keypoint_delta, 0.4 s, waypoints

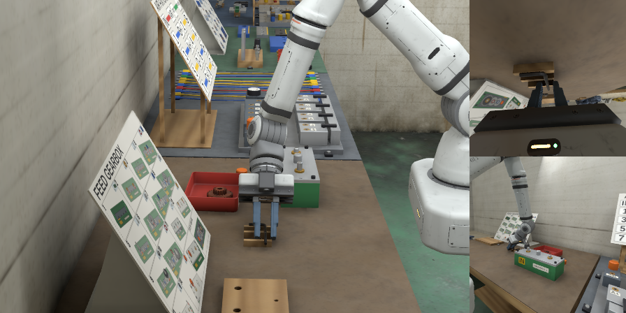R 68 649 1422, -2 70 -71, 100 0 -3, 21. Base. Camera 672, 0 33 95, 100 -1 0

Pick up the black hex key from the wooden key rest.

R499500500522501499481500501 B500500500
